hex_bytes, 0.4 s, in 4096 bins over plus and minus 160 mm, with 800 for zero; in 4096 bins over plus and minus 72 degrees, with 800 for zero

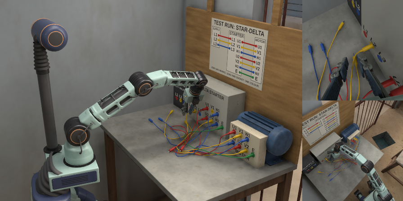R 196 863 1907, -16 86 48, 95 0 31, 29. Base. Camera 949, 0 38 92, 100 1 0

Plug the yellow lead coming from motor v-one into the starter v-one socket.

83475380D7AB802890C96800800800
